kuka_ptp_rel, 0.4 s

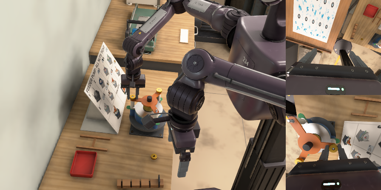R joints 90 60 -120 95 -60 -3 -141, 451 -347 183, 0 0 -100, 100 -8 0, 29. L joints 161 48 -142 112 -85 41 135, 415 297 541, 0 0 -100, 0 -100 0, 110. Torso joints 921. Base. Camera 611 836 1245, -13 -74 -66, -99 14 4

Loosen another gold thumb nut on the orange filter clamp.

R: PTP_REL {A1 -0.40, A2 -0.03, A3 0.34, A4 -0.18, A5 -0.02, A6 -0.07, A7 1.66}
R: GRIP(43.8)
L: PTP_REL {A1 -0.05, A2 -0.06, A3 0.02, A4 -0.04, A5 0.03, A6 0.01, A7 0.02}
